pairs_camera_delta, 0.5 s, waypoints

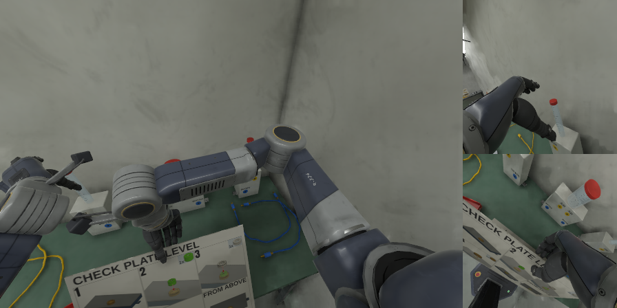R -170 242 411, 15 96 23, -33 -18 93, 26, tips 15 26 125, 21 68 125, 4 67 125, -13 68 122, -27 70 109. L -472 56 444, -34 21 92, 78 61 15, 96, tips 15 12 123, 21 -106 124, 4 -106 125, -13 -107 122, -28 -104 102. Base. Camera 704, 0 -80 -61

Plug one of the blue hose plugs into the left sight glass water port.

R: position x=+6 y=-23 z=-46 rotation rx=+0.0 ry=+0.0 rz=+0.0 grip=+1 thumb thumb_x=+0 thumb_y=+0 thumb_z=+0 index index_x=+0 index_y=+0 index_z=+0 middle middle_x=+0 middle_y=+0 middle_z=-1 ring ring_x=+0 ring_y=+0 ring_z=+0 little little_x=-1 little_y=+0 little_z=+0 | L: position x=+0 y=+0 z=+0 middle middle_x=+0 middle_y=+0 middle_z=+0 | base forward=+0 left=+0 turn_left=+0.0
